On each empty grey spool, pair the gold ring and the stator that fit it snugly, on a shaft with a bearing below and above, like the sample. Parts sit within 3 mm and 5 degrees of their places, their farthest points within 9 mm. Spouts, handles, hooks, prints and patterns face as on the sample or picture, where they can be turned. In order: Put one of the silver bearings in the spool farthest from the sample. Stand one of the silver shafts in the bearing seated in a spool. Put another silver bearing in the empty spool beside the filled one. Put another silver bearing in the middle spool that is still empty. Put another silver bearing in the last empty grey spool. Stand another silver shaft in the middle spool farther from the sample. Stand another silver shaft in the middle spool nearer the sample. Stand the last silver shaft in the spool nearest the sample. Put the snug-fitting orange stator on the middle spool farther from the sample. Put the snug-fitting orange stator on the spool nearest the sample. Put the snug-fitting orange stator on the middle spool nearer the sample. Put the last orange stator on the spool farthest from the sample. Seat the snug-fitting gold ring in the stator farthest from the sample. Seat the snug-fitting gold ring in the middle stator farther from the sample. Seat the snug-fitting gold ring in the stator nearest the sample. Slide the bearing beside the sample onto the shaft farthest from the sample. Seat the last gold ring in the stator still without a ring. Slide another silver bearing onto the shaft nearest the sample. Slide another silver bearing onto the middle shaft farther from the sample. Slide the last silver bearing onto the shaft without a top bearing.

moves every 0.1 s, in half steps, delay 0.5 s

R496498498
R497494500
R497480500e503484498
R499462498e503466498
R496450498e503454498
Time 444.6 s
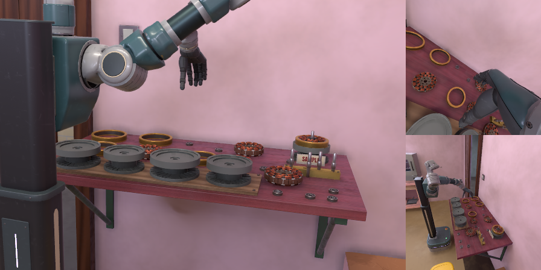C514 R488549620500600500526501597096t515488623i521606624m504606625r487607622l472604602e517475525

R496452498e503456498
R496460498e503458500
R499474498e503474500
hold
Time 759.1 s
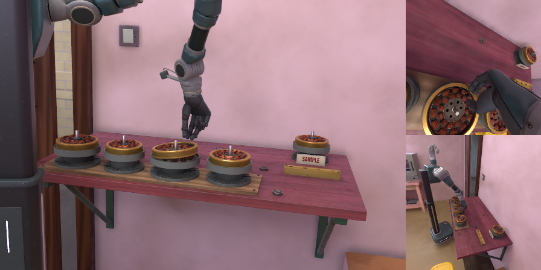C514 R490586596480593469548537579017t515530625i524563625m506563625r490540566l479539559e499465541

R502508485
R500512494
R498514500
R498516499
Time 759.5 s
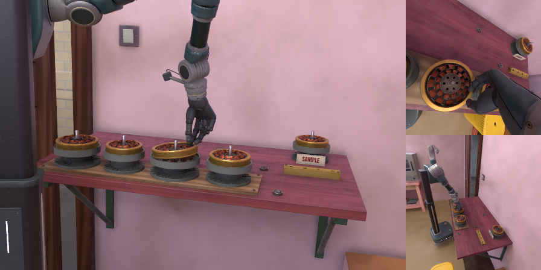C514 R493587581480593469548537579017t515530625i524563625m506563625r490540566l479539559e496461534

R499518496i500505501
R499518496i501508502
R500512500
Ri500501500
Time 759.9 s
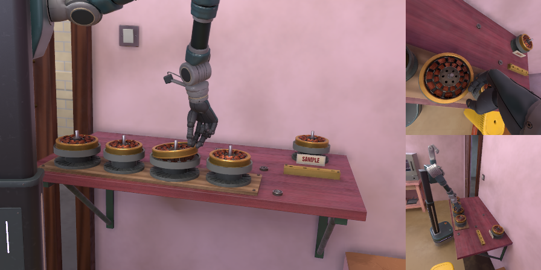C514 R494588578480593469548537580016t515530625i523560625m506563625r490540566l479539559e496462533

Ri500499500
hold
Ri500499500
hold
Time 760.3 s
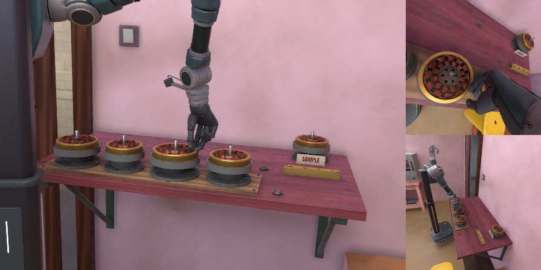C514 R494591578480593469548537579018t515530625i524564625m506563625r490540566l479539559e497465533

hold
hold
hold
hold
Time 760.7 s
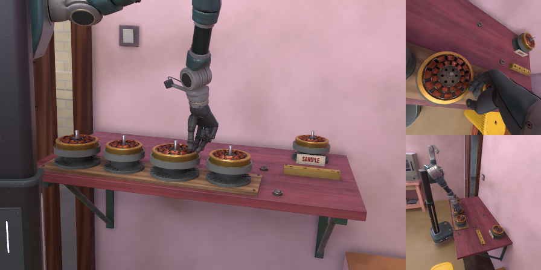C514 R494591578480593469548537579018t515530625i524563625m506563625r490540566l479539559e497465533

hold
R501482512501502498500
R505468528501504498500t500498500i500502500m500503500
R511470557505510495500t500492500i500508500m500508500
R518484584506514492500t500489500i500511500m500511500
R523498604508516492500i500509500
R525508605508518492500
R523516606510518491500
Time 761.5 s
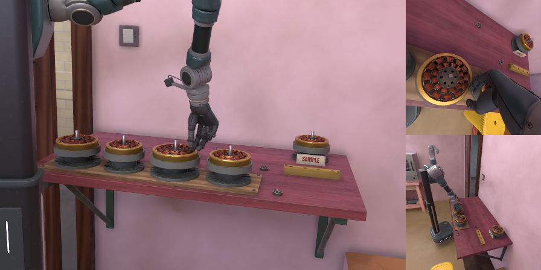C514 R495588580481593470550536579018t515530625i524563625m506563625r490540566l479539559e496462534

R523520604510518491500
R522524602510516489500
R522526602508516490500
R522526602508516492500
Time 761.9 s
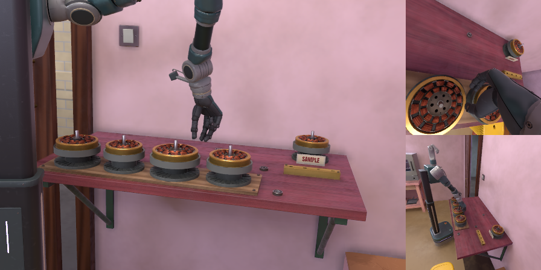C514 R500587599483596476560530575039t515520625i524574625m507574625r490540566l479539559e500468541

R522526602510518491500
R522526602510518489500
R522526600510518489500
R522526600508516490500
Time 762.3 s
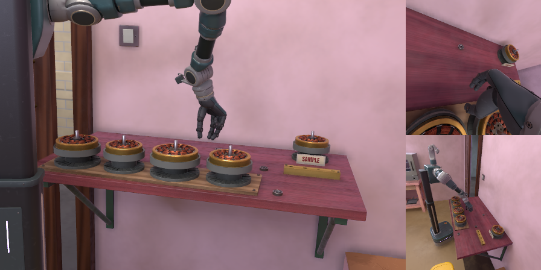C514 R505592621486598484570521568040t515519625i524574625m507574625r490540566l479539559e503480554

R521526598510516491500
R520524594510516491500e472548584
R520524586508516492500
R516524572506512492500
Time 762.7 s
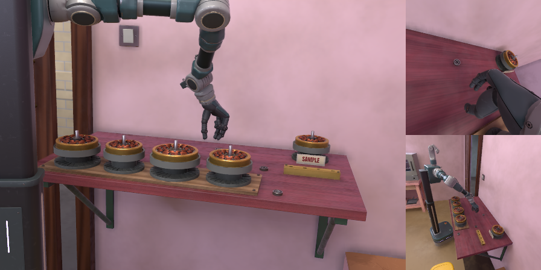C514 R510598643491599491579513560040t515519625i524574625m507574625r490540566l479539559e503491570

R511526551505508495500
R508522531505506495500
R504516515
R499508504
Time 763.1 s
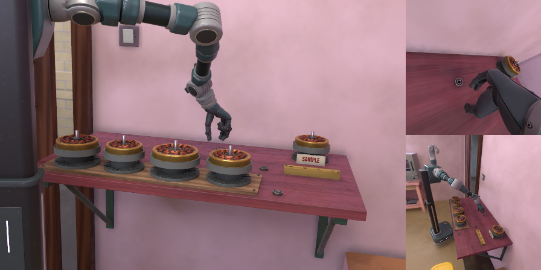C514 R515603663495600498586505551040t515519625i524574625m507574625r490540566l479539559e497501586

hold
R498498499
hold
hold
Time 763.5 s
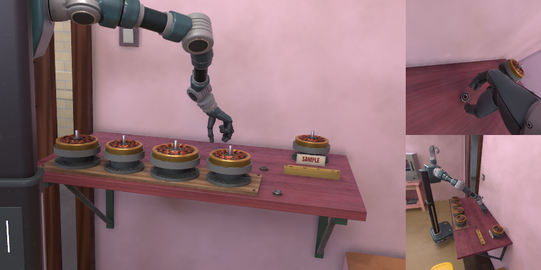C514 R517608672498600500588501547040t515519625i524574625m507574625r490540566l479539559e492507594

hold
hold
hold
R499496494
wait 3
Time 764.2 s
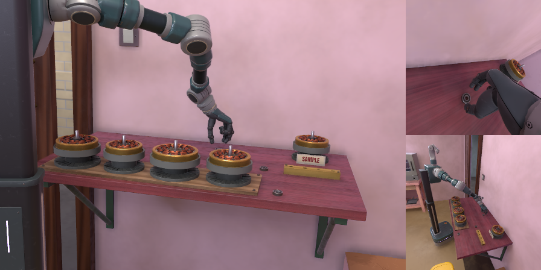C514 R517609672499600501588501547040t515519625i524574625m507574625r490540566l479539559e492507594

R501516496
R504532493
R502538493500500498500
R501528496t500505500i500497500m500498500
R498518499t500507500i500495500m500495500
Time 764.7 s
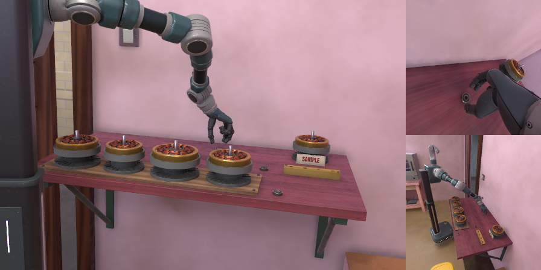C514 R518609672499600501588501547040t515519625i524574625m507574625r490540566l479539559e492507594

R499508496500500500500t500507500
Rt500506500i500495500m500495500
R499500496t500505500i500495500m500495500
Rt500506499i500495500m500495500
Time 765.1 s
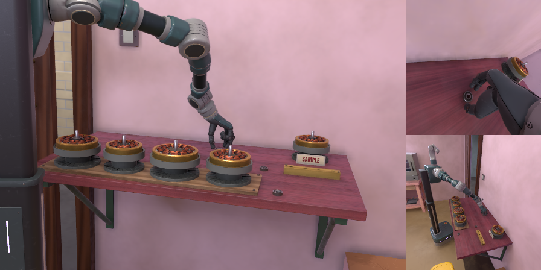C514 R518615671499600500588501547039t515520625i524574625m507574625r490540566l479539559e490511596

Rt500501499i499500500m500495500
Ri500501500m500495500
Rt501506498i500497499m500499499
Rt501512498i500494499m500498499r500500498l500501498
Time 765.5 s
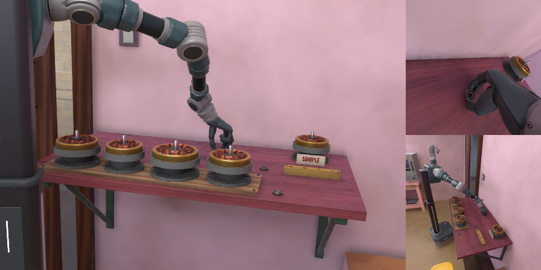C514 R519617671499600500588501547026t515526625i524568625m506568625r490540566l479539559e489512597

Rt501516496i499493498m499497498r500500497l501500497
R497496497t501514497m499495498l501500497
R498478490500502500500i499493498r500500497l501501497
R498458478500506500500t501508498i499494499m500497499r500500497l501500497
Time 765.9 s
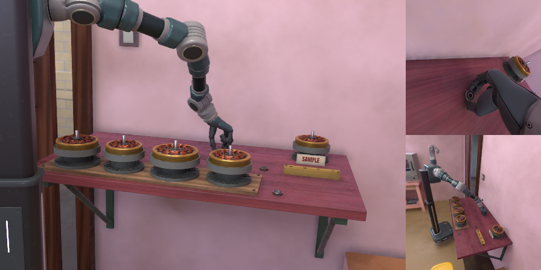C514 R519617671499600500588501547025t515526624i524567625m507564625r490540566l479539559e489512597

R502442450500514500500l500500498
R503440423500522500500r500500497l500500498
R505442406500528500500t501509498m500496499l500500498
R503448398500530500500t501511497i499493498r500501497l500501498
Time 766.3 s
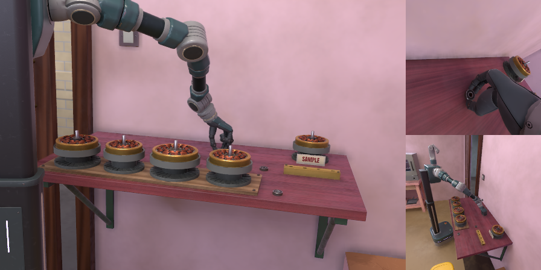C514 R519616671499600500588501547022t515529624i524567625m506565625r490540562l479539556e490511596

R504452396500532500500t501512497m500495498
R504454396498532500500i499492498l500501499
R504452396499532502500r500501499l500501499
R504452394499532502500
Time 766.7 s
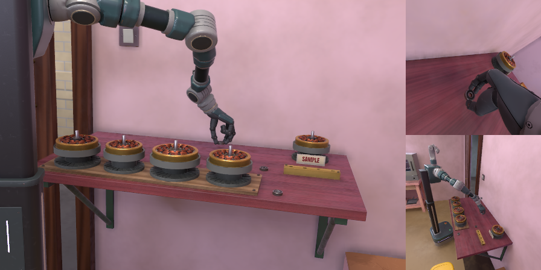C514 R520604657499600500594500534023t515528624i524567626m506565625r490540559l479540553e498501584

R506452393500532500500r500501499l500501499e510456427
R504452394500532500500e503460425
R504452396498532500500e500460426
R504452394498532500500r499502499
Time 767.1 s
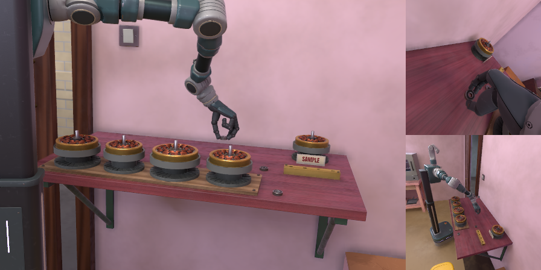C514 R521594637499600500599501512022t515528624i524567625m506564625r490541557l478541552e502491570

R504452396498532500500
R504454396499532502500
R506456401500530500500
R503462408500528500500t501510498i499493499m500497499
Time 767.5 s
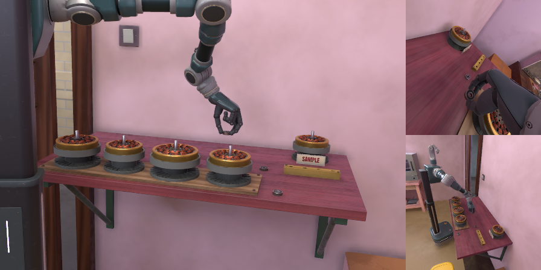C514 R522585615499600500599501490022t515528624i524567625m506564625r490542556l478542551e503481555

R501482423498524500500t500509498i499494498
R502504444498518500500m500498499e492494475
R500518469500510500500
R499520488500504500500t501509498i499495499
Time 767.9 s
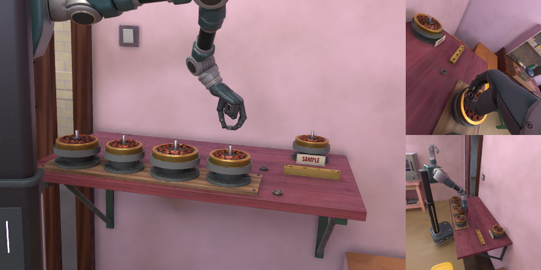C514 R523575594499600501595501468022t515528624i524567625m506564625r490543555l478542551e500472540

R497512497
hold
hold
hold
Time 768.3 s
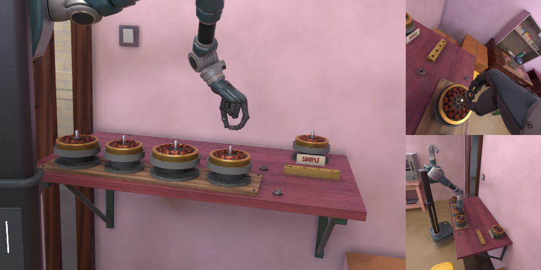C514 R524575582499600501589501455023t514528624i524566625m506565625r490543555l478542551e498469533

hold
hold
hold
hold
hold
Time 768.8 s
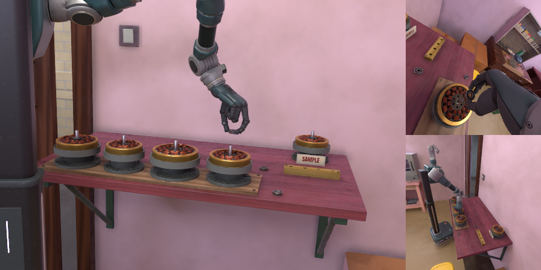C514 R524576581499600500589501455023t514528624i524567625m506565625r490543555l478542551e498469534

R497500503
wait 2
R498500500
hold
R496502501
R492520502
R488538503
R491542504
R495534503t502508498i499493498
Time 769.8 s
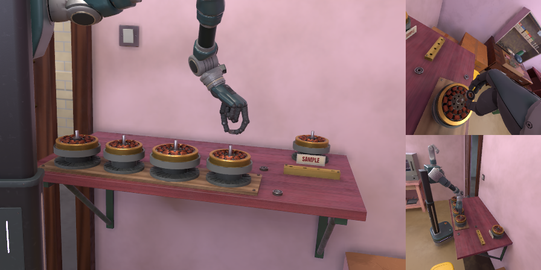C514 R524577582499600500589501455023t514528624i524567625m506565625r490543555l478542551e498469534

R496522501
R496514499
R496508499
R498506500
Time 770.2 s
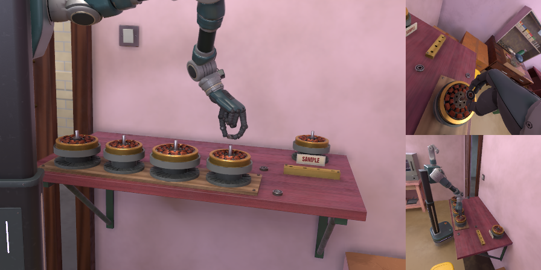C514 R523583582499600500589501455023t514528624i524567625m506565625r490543555l478542551e500472538

R498508500
R498508500t502511498
R498506499t502512497m501497499
Rt502513497i499492498m501496499
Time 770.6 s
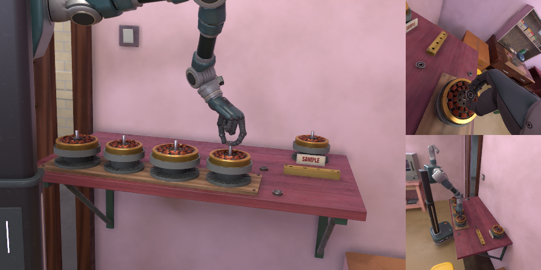C514 R522586582499600500589501455023t515528624i523566625m506565624r490543555l478542551e501474541

Rt501510498i499493499m500497500
Rt501508499m500498500
R497502503t501508498m500497499
R498510500i499493498
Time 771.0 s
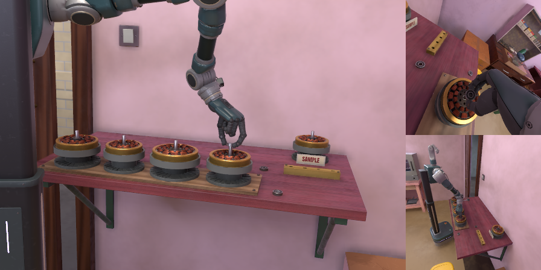C514 R523588582499600500589501455023t515528624i524567625m506565624r490543555l478542551e501474542

R496518501t502509498
R496524501t502510498i499492498m500496499
R496524501t502508498i499494498m500497499
R498516500t500503500i500498500m500499500
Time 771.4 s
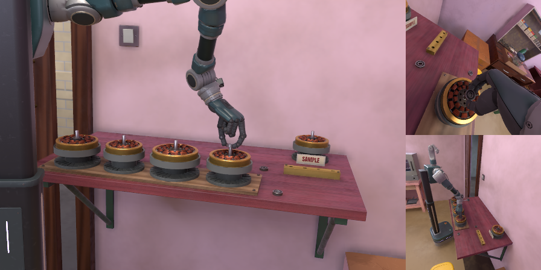C514 R522588582499600500589501455023t514528625i524567626m506565625r490543555l478542551e501474542

R498506500t500499500i500501500m500501500
Rt500498500
Rt500498500i500502500m500502500
Rt500497500i500502500m500502500
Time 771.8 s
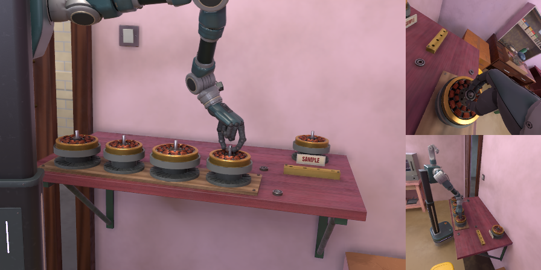C514 R522592582499600500589501455023t514528624i524567625m507565625r490543555l478542551e502476545

Rt501493500i500505500m500505500r500499501l500499501
Rt501492500r500499502
Rt502491500i500505500r500498506l501498505
Rt502491501i500505500r500499504l501499504
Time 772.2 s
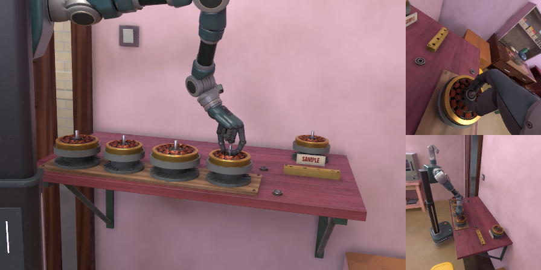C514 R522593582499600500589501455026t514527624i524568626m507567625r490543555l478542551e502477545

R498498500t501494501i500505500r500498507l501498504
R500488502500500502500r500499505l501498503
R501478504t500500501i500501500l501499503
R500480502502500501500t500503500i500498500r500500502
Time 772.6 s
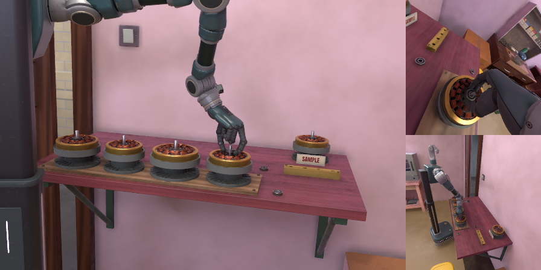C514 R522593582499600500589501455033t514523624i524571625m507572625r490542558l478540553e502477546

Rt500504499
R498498499i500498500l500501501
hold
Rt499502500i500498500m500497500
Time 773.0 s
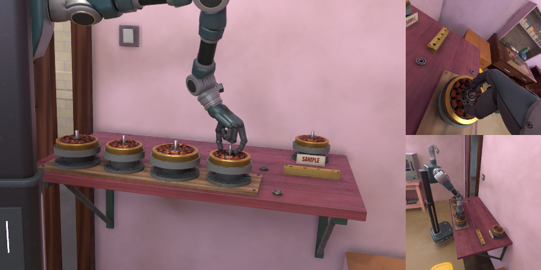C514 R523591582498600500589502455041t515517625i524575625m507572625r490540565l479538558e502476544

Rt499507500i500493500m500492500
R496498501t500510500i500489500m500488500
Rt500510500i500489500m500489500
Rt500505500i500498500m500499499
Rt500503498i500501499m499496497r500500499
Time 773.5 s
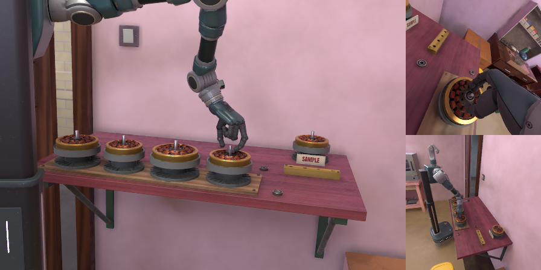C514 R523590582497600501589503455035t515521624i524572625m507571625r490540566l479539559e501475543

Rt502512495i499497498m499492495r500500497l500500498
Rt503523490i498490496m499486493l501500497
Rt503522491i498489496m499485493r500500497
R494502501t502519492r500500497l501501497
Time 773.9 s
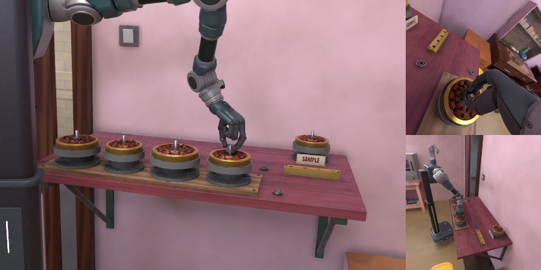C514 R523589582498600501589503455016t515532624i524561625m507564626r490540566l479539559e501475543

R494506501t502521491i499488496m500483493r500500497
R496512501t502520491m500481493r500500497l500500498
R497520503r500501497l500500498
R495526503t502520491l500500498
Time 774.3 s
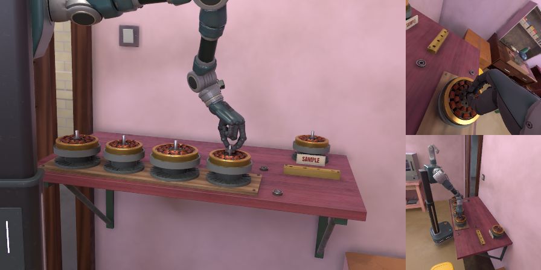C514 R523590582498600501589503455010t516537621i523561624m506564625r490540563l479539557e501475543

R495534503r500501498l500501498
R495540503
R497540503r500501498l500501499
hold
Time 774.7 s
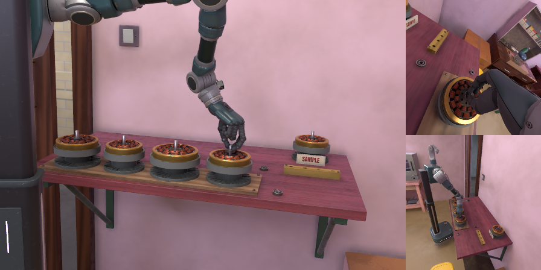C514 R523590582498600501589502455006t516539621i523556622m505564626r490540559l479540554e502475544

hold
R497510503r499501499l500501499
R497496503t501514495i499496499m501486495
R496476501t500505498i500499499m501495498r500501500e495490472
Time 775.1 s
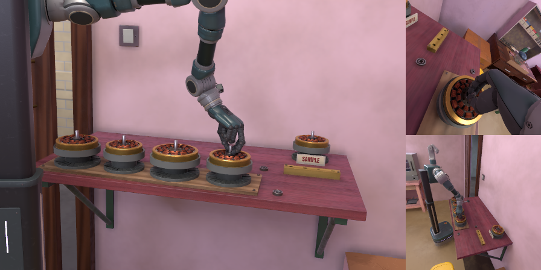C514 R522593582499600501589501455004t517540620i523554622m504565626r490541557l478541552e502477547

R496456501t500499500i500501500m500500499r501499501l500499501
R496444499i500502500m500501499
R495450495t500496500i500503500m499506501
R498466499t499492502i500506502m501503501r500499502l501499502
